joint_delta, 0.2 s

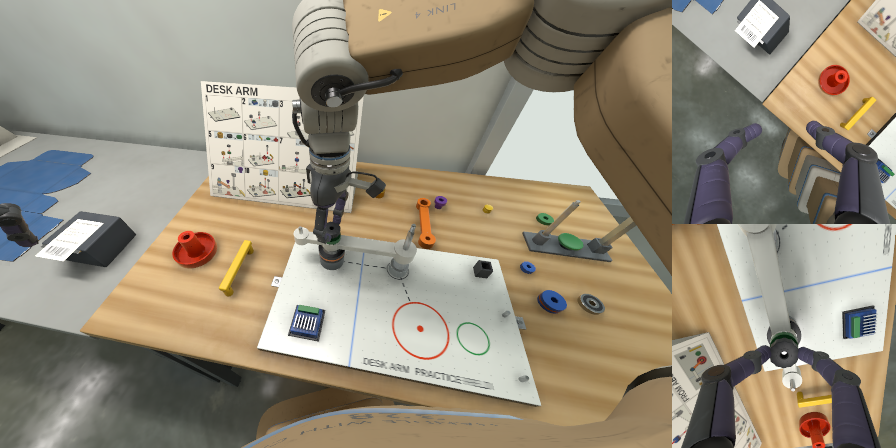R joints 120 -1 -114 83 -70 31 30, 410 -79 953, 0 -1 -100, -80 60 0, 28, tips 0 -22 146, 0 22 146. L joints 157 47 -125 125 -81 25 -92, 360 355 1078, 28 10 -95, 35 -94 0, 52, tips 0 34 146, 0 -34 146. Torso joints 456. Base. Head -13 49. Camera 101 -17 1322, 64 -15 -75, -22 -98 0

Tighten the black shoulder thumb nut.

R491503516495487491804485t500526488i500460479 L500500500498500501498501t500501500i500500500 B500500500
